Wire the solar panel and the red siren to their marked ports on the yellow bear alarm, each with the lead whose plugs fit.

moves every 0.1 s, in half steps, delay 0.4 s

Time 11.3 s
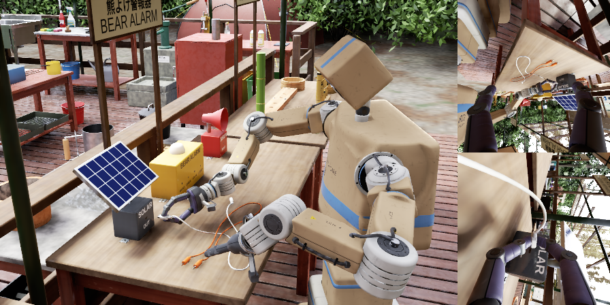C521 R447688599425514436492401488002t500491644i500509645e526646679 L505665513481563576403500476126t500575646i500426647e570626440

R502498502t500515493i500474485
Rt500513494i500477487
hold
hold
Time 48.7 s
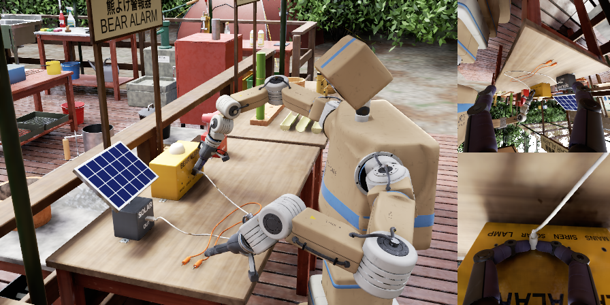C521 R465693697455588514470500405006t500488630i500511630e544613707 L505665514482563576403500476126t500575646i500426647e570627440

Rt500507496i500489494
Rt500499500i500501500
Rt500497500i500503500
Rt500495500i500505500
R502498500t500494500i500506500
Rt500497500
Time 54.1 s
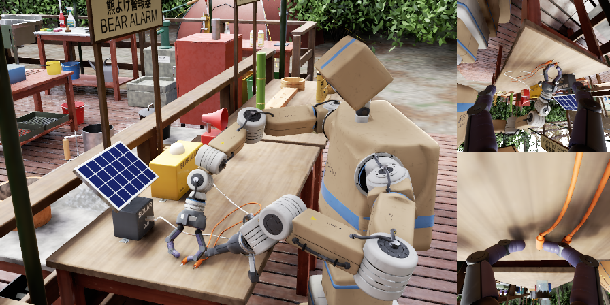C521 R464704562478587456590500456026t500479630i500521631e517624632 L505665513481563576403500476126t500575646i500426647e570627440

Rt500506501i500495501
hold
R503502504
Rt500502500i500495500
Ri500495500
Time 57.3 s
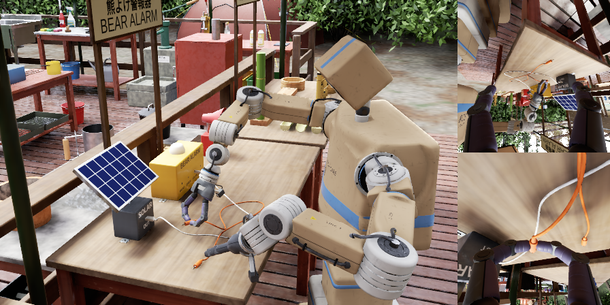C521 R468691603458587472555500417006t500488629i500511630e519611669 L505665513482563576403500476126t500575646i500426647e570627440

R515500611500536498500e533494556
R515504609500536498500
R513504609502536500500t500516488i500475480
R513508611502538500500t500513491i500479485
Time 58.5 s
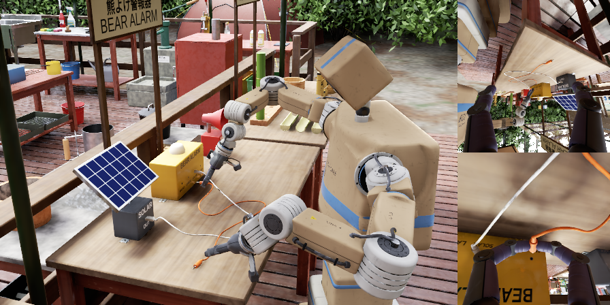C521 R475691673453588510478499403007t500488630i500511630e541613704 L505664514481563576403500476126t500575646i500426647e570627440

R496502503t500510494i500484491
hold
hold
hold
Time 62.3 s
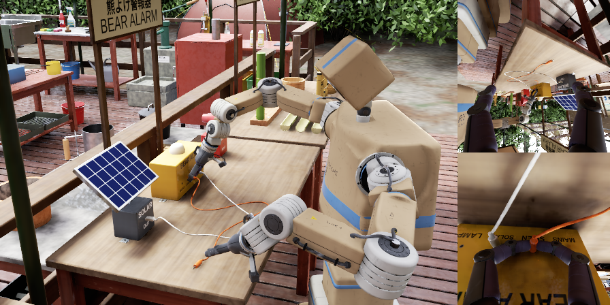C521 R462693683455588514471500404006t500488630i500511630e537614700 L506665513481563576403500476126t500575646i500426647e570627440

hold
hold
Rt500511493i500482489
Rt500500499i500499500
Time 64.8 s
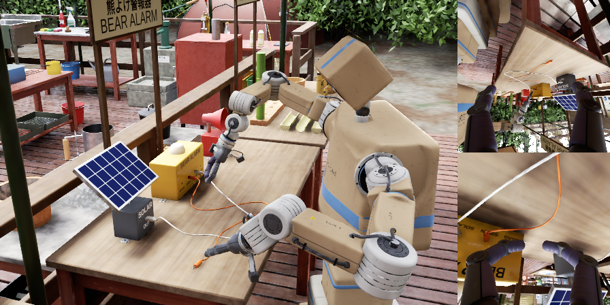C521 R477682649453588492516499401026t500479630i500521631e536607698 L505665514482563576403500476126t500575646i500426647e570627440

R501508399498468502500
R500508397498468502500
R501510399498470502500e467508428
R501508399498470500500e473504429
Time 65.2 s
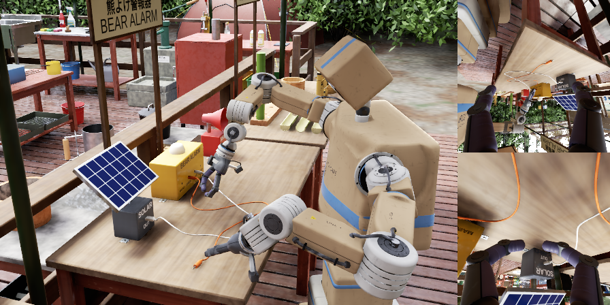C521 R477685626456588481538499408026t500479630i500521631e527608686 L505665513481563576403500476126t500575646i500426647e570627440

R501508399500470500500
R501510399500468502500
R500510395498468502500
R500510397498470502500
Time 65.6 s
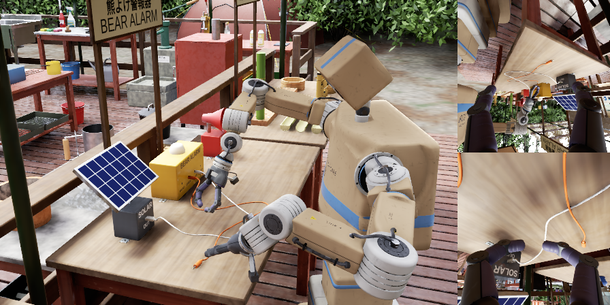C521 R477688603461587471559499419026t500479630i500521631e519609671 L505665513481563576403500476126t500575646i500426647e570627440

R501508401498470502500
R501508399498470500500
R498508397498470500500e507516400
R500506419498476502500e510512418
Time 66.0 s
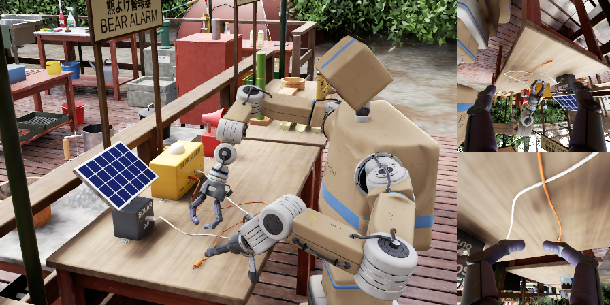C521 R477691577470587462578500437026t500479630i500521631e516612653 L505665513481563576403500476126t500575646i500426647e570627440

R502500463498488502500e506508461
Re502500490
hold
hold
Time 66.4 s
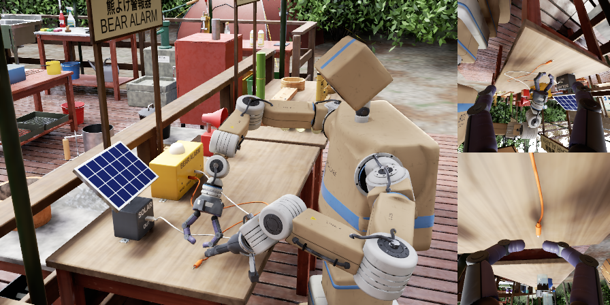C521 R477693557478587456589499454026t500479630i500521631e517615634 L505665513481563576403500476126t500575646i500426647e570627440

R501522506
R499542508500502502500
R499544508
R501534506
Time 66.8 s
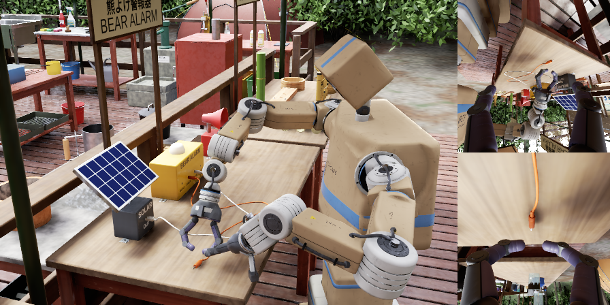C521 R477693554479587455590500457026t500479630i500521631e517615633 L505665514482563576403500476126t500575646i500426647e570626440

R503526504
R503522504
R503510504
hold
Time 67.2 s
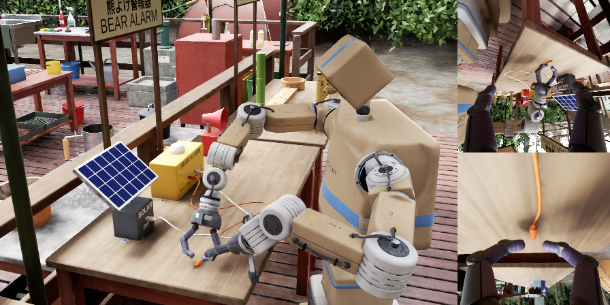C521 R476701555478587455590500456026t500479630i500521631e517621633 L505665513482563576403500476126t500575646i500426647e570626440

hold
Rt500506500i500495500
hold
R503504504
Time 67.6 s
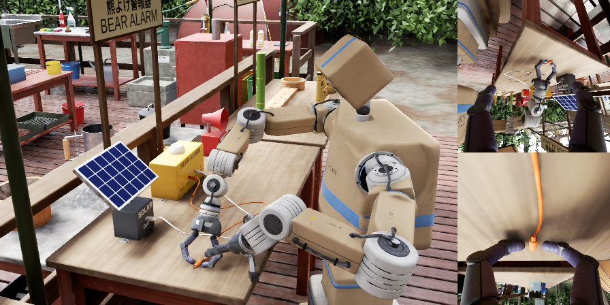C521 R476705555478586455590500456026t500479630i500521630e517623632 L505665513481563576403500476126t500575646i500426647e570626440

Rt500502501i500496501
R505502503i500496501
Rt500497501i500496501
Ri500496501
Ri500496501
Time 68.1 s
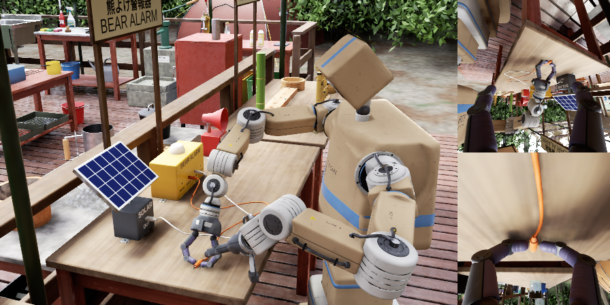C521 R476705555478586455590500456016t500484629i500516630e517623632 L505665513482563576403500476126t500575646i500426647e570626440

Ri500496501
Ri500496501
Ri500496501
Rt500504499i500495497
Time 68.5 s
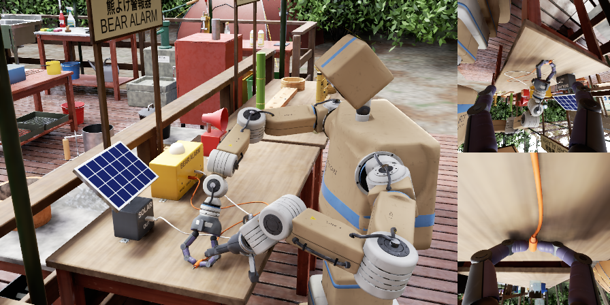C521 R476705555478586455590500456012t500483629i500512630e517623632 L505665513481563576403500476126t500575646i500426647e570626440

Rt500513494i500484489
Rt500519488i500475479
Rt500520487i500473477
Rt500521486i500471476
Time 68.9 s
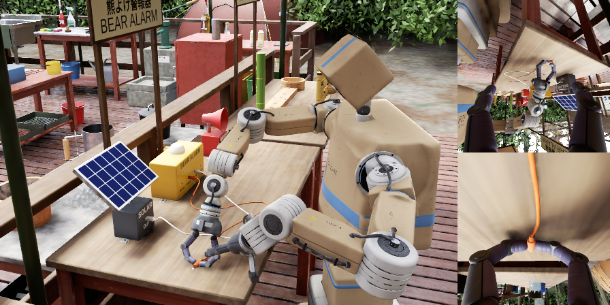C521 R476705555478586455590500456009t500483629i500508630e517623632 L505665513481563576403500476126t500575646i500426647e570626440

hold
R505504503
hold
R503486508500504500500
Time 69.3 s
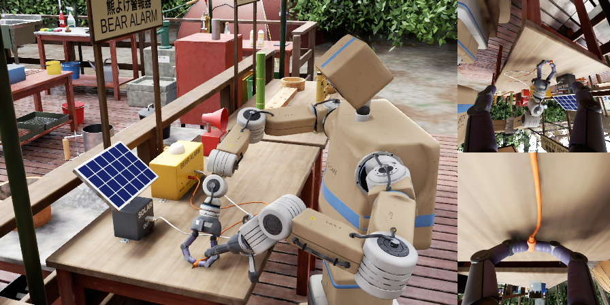C521 R476705555478586455590500456007t500485629i500508629e517623632 L505665513482563576403500476126t500575646i500426647e570626440

R507466519502510500500
R510456539504516501500t500519487i500472476
R514464565504518501500t500516490i500476481
R515472587504518501500t500512493i500480486
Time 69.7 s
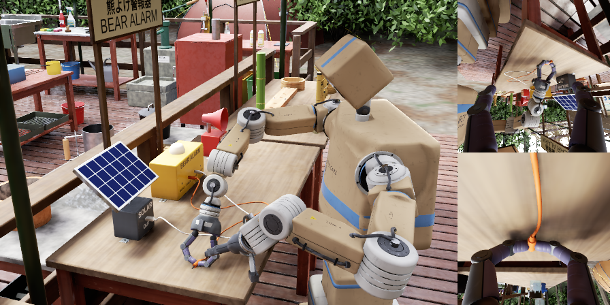C521 R476705556477587455590500456007t500486629i500509630e517623633 L505665513481563576403500476126t500575646i500426647e570626440

R517480601504518501500t500512492
R518486604504518501500t500515490i500477482e504478580
R519488608506518501500t500517489i500475480e508478576
R519486610506518499500t500518487i500473477e514478579
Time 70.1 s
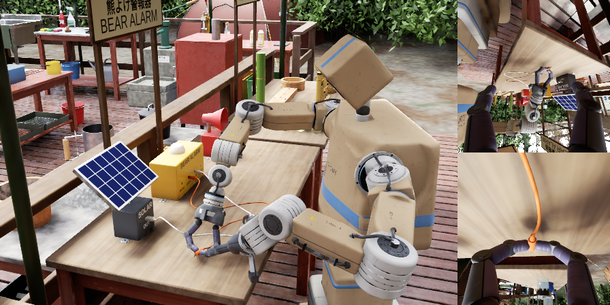C521 R478697566472587461584503445006t500486630i500509631e515616645 L505665513482563576403500476126t500575646i500426647e570626440

R519486608506518499500t500520485i500470473
R516490607506520501500
R516488605506520501500
R518488606506518499500
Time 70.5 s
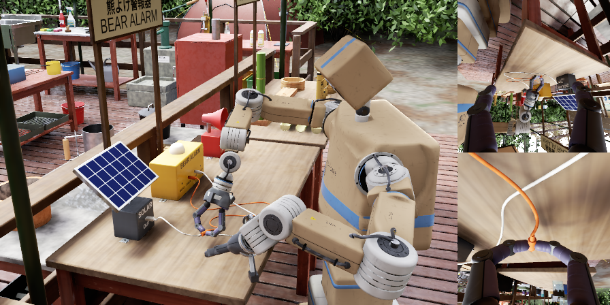C521 R481694592465588469574506433006t500486630i500509631e517611664 L505664513481563576403500476126t500575646i500426647e570626440

R516486607506518499500
R517486609506518501500e543484570
R518488606506520501500
R518488606504520501500t500519486i500472475
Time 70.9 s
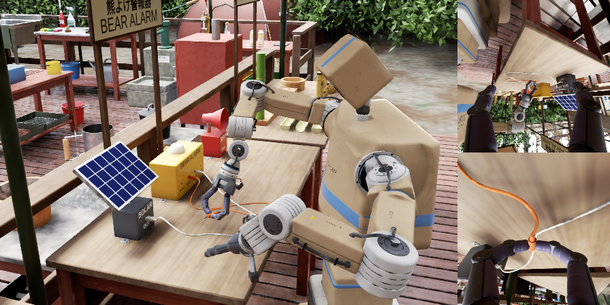C521 R485692615460589477564509424006t500486630i500509631e523609680 L505665513482563576403500476126t500575646i500426647e570626440

R516488607504518501500i500471475
R516488607506518501500
R518490606506520501500t500516489i500476481
R517490609506520501500t500517488i500474478
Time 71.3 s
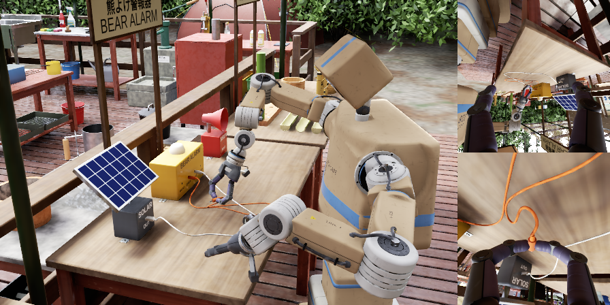C521 R488690636457589486554512417006t500486630i500509631e534607696 L505665513482563576403500476126t500575646i500426647e570626440

R516494607506520501500t500519486i500471475e566510545
R516496607506520501500t500516489i500475480
R516500607506520501500t500513492i500479485
R518502606506518501500t500509494i500484489
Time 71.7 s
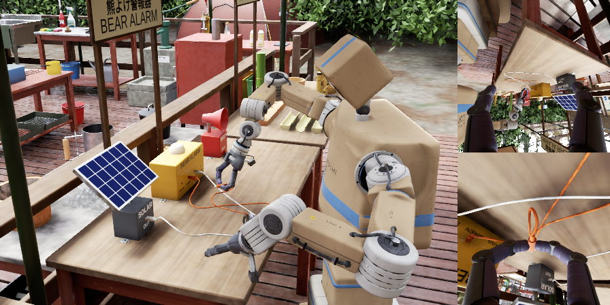C521 R491688659455589495541516410006t500486630i500509631e549610710 L505665513482563576403500476126t500575646i500426647e570626440

R518502606506518501500
R516500607506520501500
R516500605507520503500t500511493i500483488
R516502605507520503500
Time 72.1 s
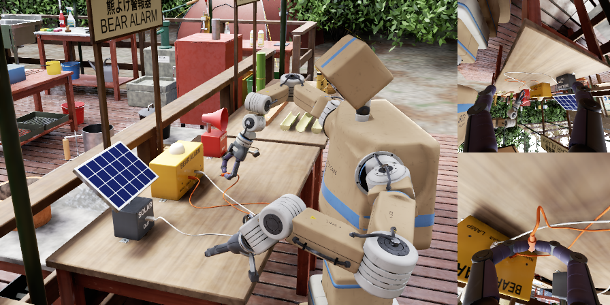C521 R494688683454589505528519406006t500486630i500509631e564615718 L505665514482563576403500476126t500575646i500426647e570626440

R516502607506520501500t500513492i500480485
R518500606506520501500t500515490i500477482
R518500602507518503500t500517489i500475480
R516500605507518503500t500518487i500473477
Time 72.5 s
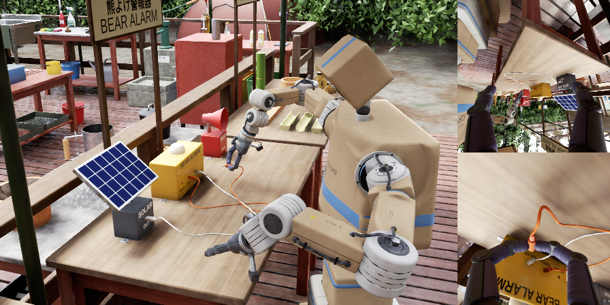C521 R498688706454588514514523404006t500486630i500509631e577621722 L505665514482563576403500476126t500575646i500426647e570626440

R516502605506520501500t500520485i500470473
R516500603506520501500
R516500605507520503500
R516500605507520503500
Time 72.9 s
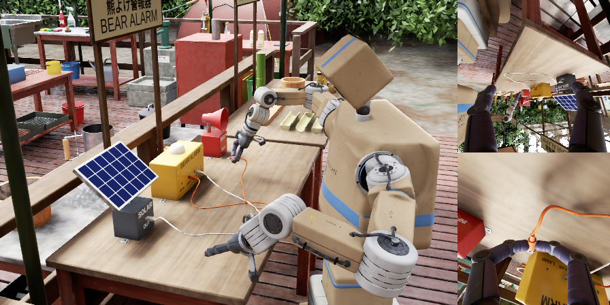C521 R501689730456587524500527404006t500486630i500509631e585625722 L505665514482563576403500476126t500575646i500426647e570626440

R513500601507518503500
R508502590507518503500
R499504573506516501500
R489508548506512501500
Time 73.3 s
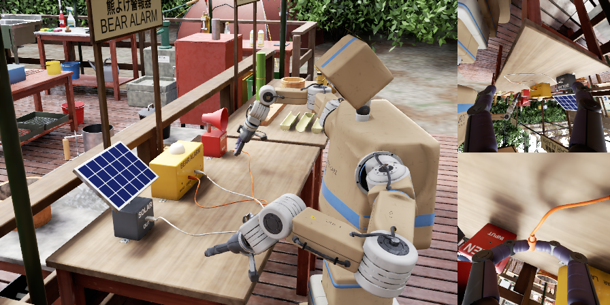C521 R505690754459585533486530406006t500486630i500509631e585625722 L505665514481563576403500476126t500575646i500426647e570626440

R480512525504510501500
R481510511504508501500
R490504502t500519486i500472475
Rt500516489i500476481
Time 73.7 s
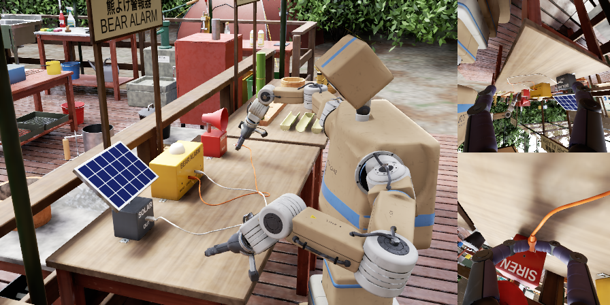C521 R506692772463584540475532409006t500486630i500509631e579623722 L505664514481563576403500476126t500575646i500426647e570626440

R500496498t500512492i500480486
Rt500509494i500484489
hold
hold
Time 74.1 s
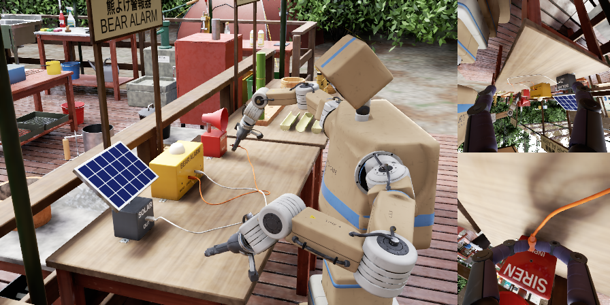C521 R503695775465583544471534411006t500486630i500509631e575623721 L505665514482563576403500476126t500575646i500426647e570626440

hold
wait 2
R504494497
hold
R502496498
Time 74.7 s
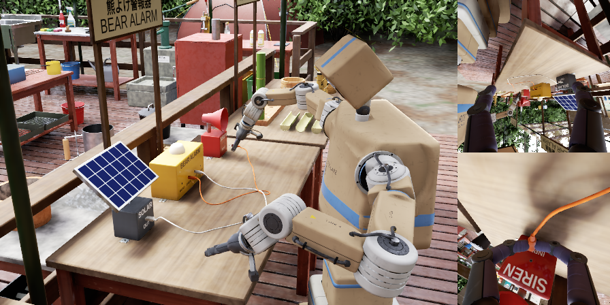C521 R502695775465583544471534411006t500486630i500509631e575623721 L505665514482563576403500476126t500575646i500426647e570626440

hold
hold
hold
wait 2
R494492499
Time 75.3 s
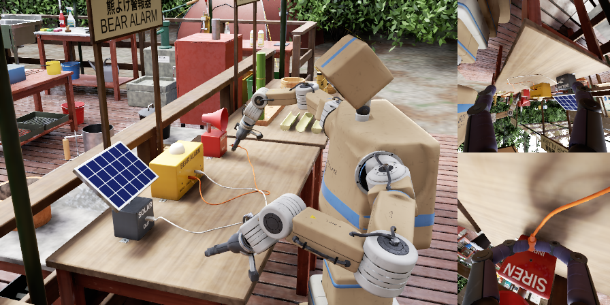C521 R502694775465583544471534411006t500486630i500509631e575623721 L505665514482563576403500476126t500575646i500426647e570626440

R488490502500498502500
R484490502500496502500
R486490502500496500500
R486492502
R488494502
R490494502
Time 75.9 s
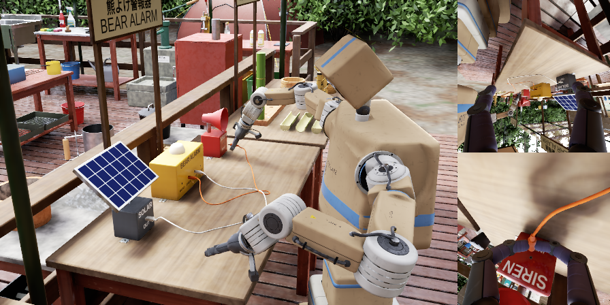C521 R500693775463583543472534410006t500486630i500509631e573622721 L505665514481563576403500476126t500575646i500426647e570626440

R490494503
R490496503
R492496501
R496496501
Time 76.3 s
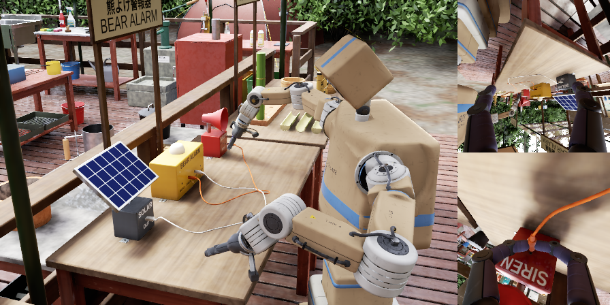C521 R497693776463583542473534410006t500486630i500509631e569622720 L505665514482563576403500476126t500575646i500426647e570626440

Rt500512493i500482487
R498496498t500514491i500479484
Rt500516490i500476481
R496496499500498502500t500518487i500473476
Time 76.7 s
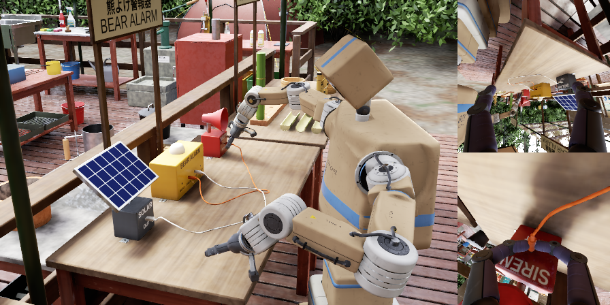C521 R495693777463583543473534410007t500486630i500509631e566622719 L505665514481563576403500476126t500575646i500426647e570626440

R492496501t500520485i500470473
R488496502
R490496502
R490494500
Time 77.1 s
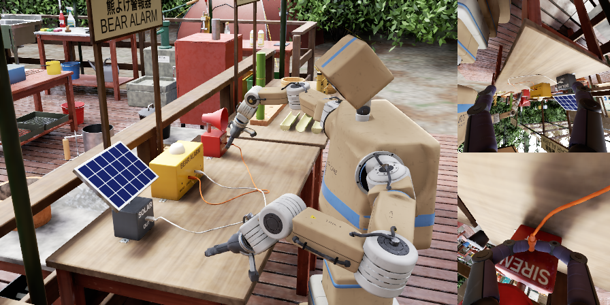C521 R495693777463582543473534410006t500486630i500509631e566622719 L505665514482563576403500476126t500575646i500426647e570626440

R488494500
hold
R486494502
hold
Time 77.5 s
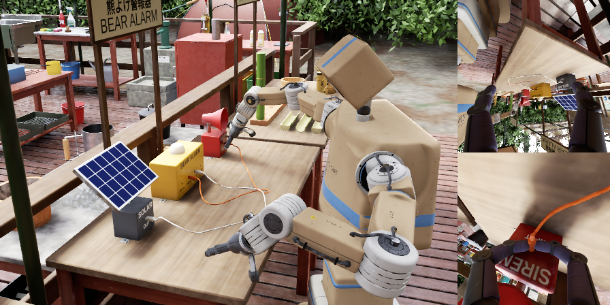C521 R494693777463583542473534410006t500486629i500509630e564622718 L506665514481563576403500476126t500575646i500426647e570626440

R488496500
R488494500
hold
R486494500
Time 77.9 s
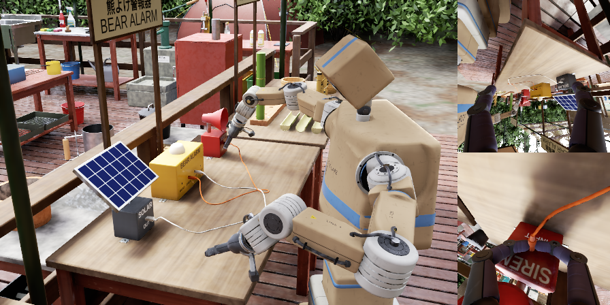C521 R493693778463583542473534410006t500486629i500509630e563622718 L505665514482563576403500476126t500575646i500426647e570626440

hold
Ri500470474
hold
hold
